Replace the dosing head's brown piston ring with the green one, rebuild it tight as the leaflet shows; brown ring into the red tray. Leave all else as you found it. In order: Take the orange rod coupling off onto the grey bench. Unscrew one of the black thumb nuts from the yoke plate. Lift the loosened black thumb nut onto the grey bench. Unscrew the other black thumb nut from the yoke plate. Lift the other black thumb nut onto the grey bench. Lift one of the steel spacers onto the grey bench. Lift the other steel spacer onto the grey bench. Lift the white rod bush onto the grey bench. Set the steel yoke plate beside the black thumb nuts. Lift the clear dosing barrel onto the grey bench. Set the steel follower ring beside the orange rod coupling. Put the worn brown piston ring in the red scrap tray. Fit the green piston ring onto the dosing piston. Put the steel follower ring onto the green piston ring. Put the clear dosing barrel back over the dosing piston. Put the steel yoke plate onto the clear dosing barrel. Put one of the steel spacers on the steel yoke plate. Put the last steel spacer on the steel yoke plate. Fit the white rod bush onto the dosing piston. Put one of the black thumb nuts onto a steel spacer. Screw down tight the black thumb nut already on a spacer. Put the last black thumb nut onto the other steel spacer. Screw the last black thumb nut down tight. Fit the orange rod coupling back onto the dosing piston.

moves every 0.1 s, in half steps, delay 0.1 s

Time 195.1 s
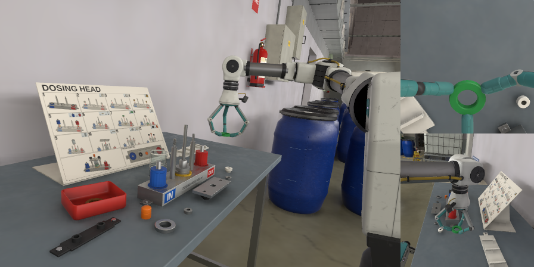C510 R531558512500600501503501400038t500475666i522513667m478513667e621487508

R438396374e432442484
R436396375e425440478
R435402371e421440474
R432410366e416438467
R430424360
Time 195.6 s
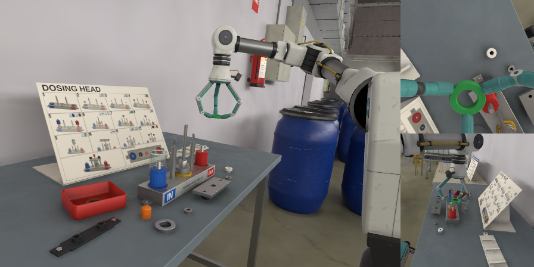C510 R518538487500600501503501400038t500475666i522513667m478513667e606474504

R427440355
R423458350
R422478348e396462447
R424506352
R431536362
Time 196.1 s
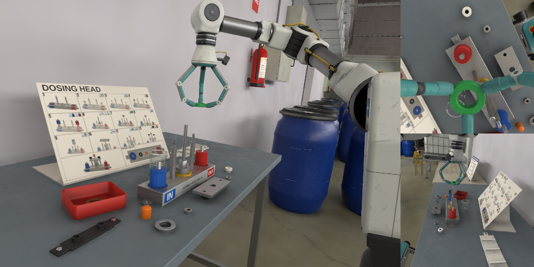C510 R503528459501600501503501400038t500475666i522513667m478513667e586463495

R449584400
R471624439
R490650472e468560516
R500654489e476562519
R502632495e480552515
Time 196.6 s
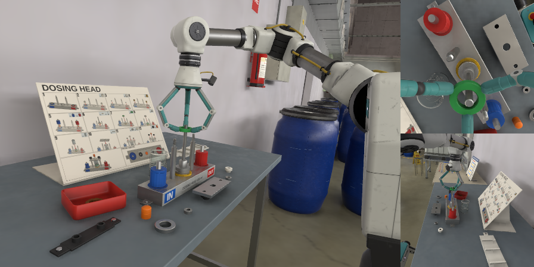C510 R494548443501600501503501400038t500475666i522513667m478513667e570465489

R501602497
R501562497
R501530497
hold
hold
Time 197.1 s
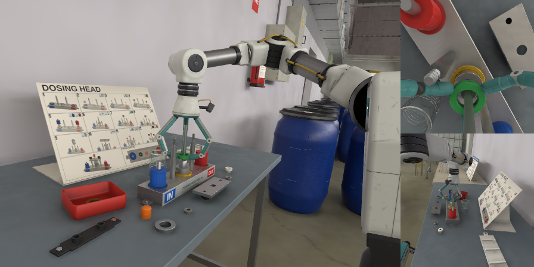C510 R494565443500600500503500400038t500475666i522513667m478513667e566473491

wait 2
R503502497
R503506497
R503510497t500505499i493495497
R501512497
R500512496
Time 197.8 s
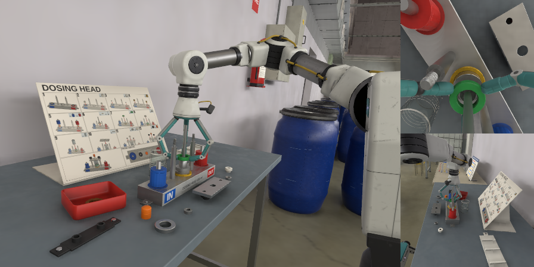C510 R495566443500600500503500400038t500475666i522512667m478513667e566474491

R500512496
R500512496
R501512497
R501512497
R501512497
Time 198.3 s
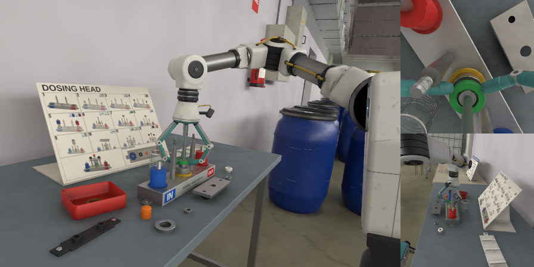C510 R494569442500600500503500400038t500475667i522512667m478513667e566475491

R501512497
R501512497
R501508497
hold
R501498497
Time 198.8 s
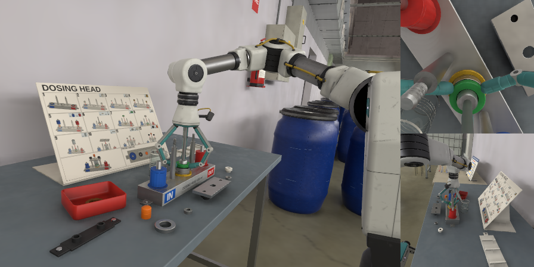C510 R494571442500600500503500400038t500475667i522512667m478513667e565476491

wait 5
Rt500504498i495497498m505497498
Rt500501500i498499500m502499500
Rt500499500i501500500m499500500
R501496497t500498500i501501500m499501500
R501484497i502501499m498501499
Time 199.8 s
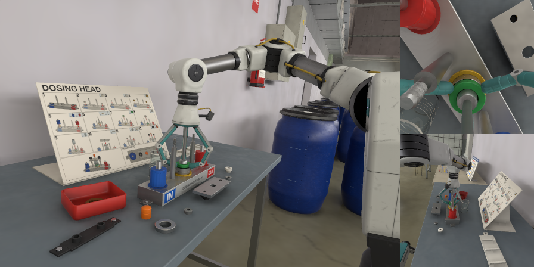C510 R495571442500600500503500400040t500474667i523513668m477513668e565476491

R501464497t500498500m498501500
R499430498t500496504i503502504m497502504
R501398497m497502504
R501366497m498501503
R501350493i501501501
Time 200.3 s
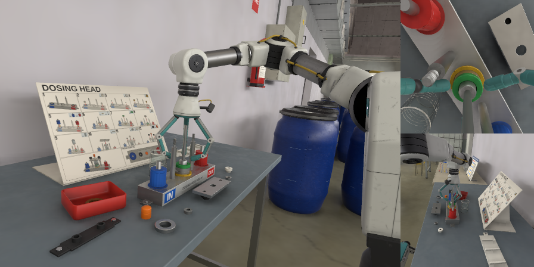C510 R494562442500600500503500400049t500469670i527515670m473516670e567472491

R498350470e512436473
R497368438
R492418397
R489472365
R488530354
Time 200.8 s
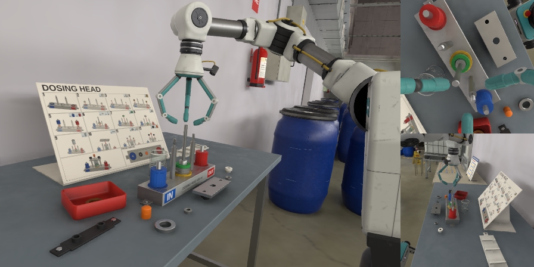C510 R494536435500600500503500400051t500469671i528516671m473516671e568460485

R488566354
R491592364
R492608372
R492616377
R493618379e418540429
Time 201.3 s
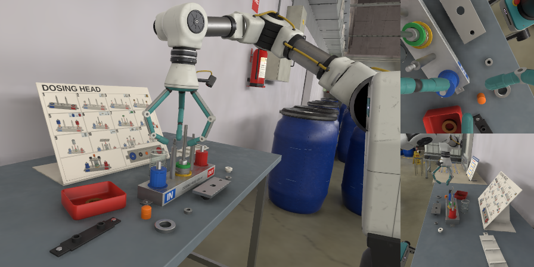C510 R491548408501600501503501400051t500469671i528516671m473516671e551461471

R492616381
R493612390
R495600415
R497582444
R501552471
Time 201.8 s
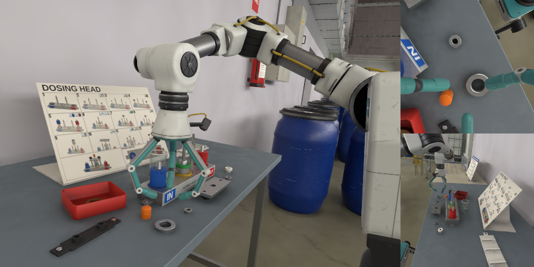C510 R490571385501600501503501400051t500469671i528516671m473516671e535469455

hold
hold
hold
hold
R501512497t500500499i499500500
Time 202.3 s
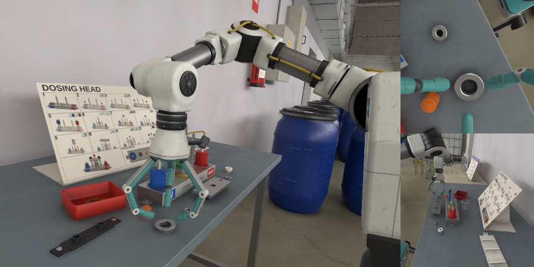C510 R490578382500600500503500400051t500469671i528516671m473516671e532473453

R502524495t500503499i496498499m504498499
R502538495t500501497i499499497m501499497
R500542496t500502500i497498499m503498499
R500536496t500504498i496497498m504497498
R501528497t500499499i501501499m499501499
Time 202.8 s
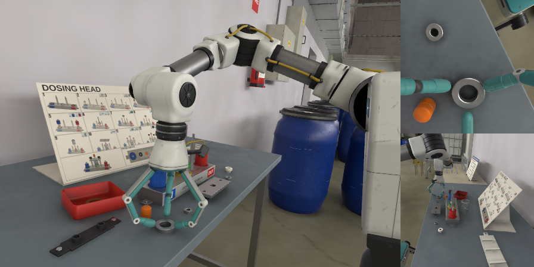C510 R490584382500600500503500400043t500472669i524514669m476514669e531476452

Ri503502498
Rm496502499
hold
Rt500498501
hold
Rt500497501m500501500
Rt500504501i495497500m505498500
hold
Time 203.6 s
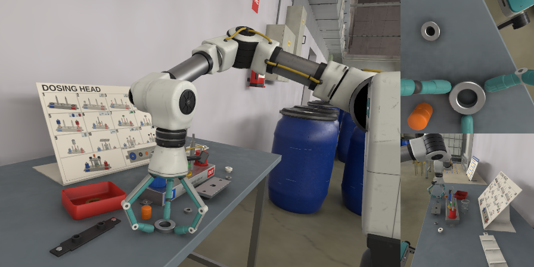C510 R490586382500600500503500400048t500471667i527515667m473515667e530477452

hold
Rt500500501i499500500m500499500
Rt500502499i497498498m503498498
Rt500505498i494496497m506496497
Rt500507497i492495496m508495496
R500502496t500506498m508496497
R501488497
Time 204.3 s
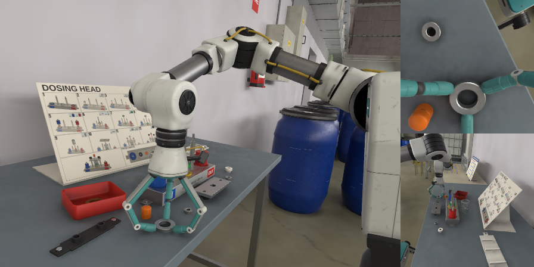C510 R490586382500600500503500400038t500475666i522513667m478513667e530477452

R501466497
R501436517
R504410549
R508396582
R512392606
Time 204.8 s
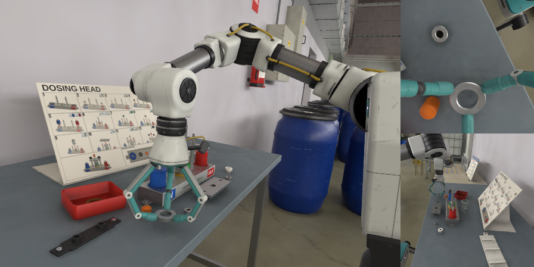C510 R489579384500600500503500400038t500475666i522513667m478513667e533473455

R511390620
R512390621
R511390624
R512392621
R510392622
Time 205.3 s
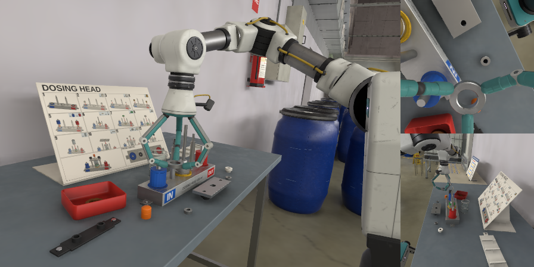C510 R492557407500600500503500400038t500475666i522513667m478513667e550465472

R510392622e585474554
R511402624
R512422626
R510474607
R506548574
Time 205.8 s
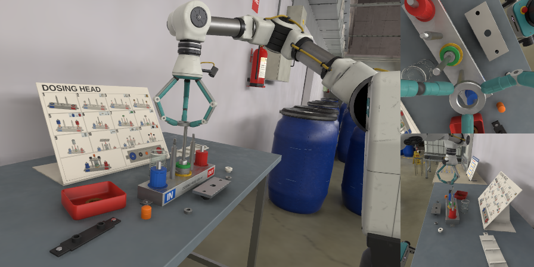C510 R493537433500600500503500400038t500475666i522513667m478513667e567460484

R503608536
R500642511
R500636500e482556519
R503614497e483544512
R502576495
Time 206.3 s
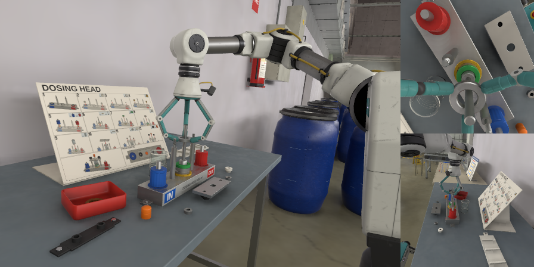C510 R494555443501600500503500400038t500475666i522513667m478513667e568469490

R502542495
hold
hold
hold
hold
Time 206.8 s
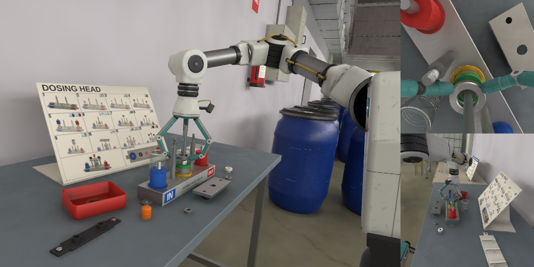C510 R494565442500600500503500400038t500475666i522513667m478513667e566472490

R502500499
R504504498
R504508498
R503510497
R501510497
R501512497
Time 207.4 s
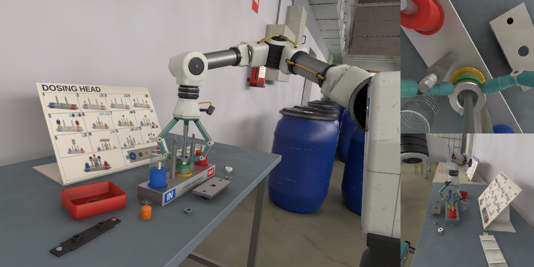C510 R495567443500600500503500400038t500475666i522513667m478513667e566473491

R501512497
R501512497i492497497
R501510497
hold
hold
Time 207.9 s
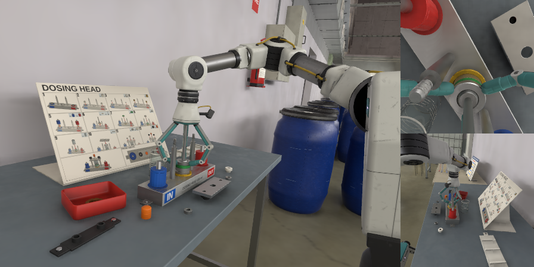C510 R495569443500600500503500400038t500475666i522513667m478513667e566474491

hold
Rt500503499i496498499m504498499
Rt500500501i500500501m501500500
Rt500499500i501500500m499500500
R501498497t500498500i501501500m499501500
R501486497t500498499i502501499m498501500
R501466497t500497500i502501500m498501501
R501430497t500497504i503502504m497502505
R501400497t500497504m498501504
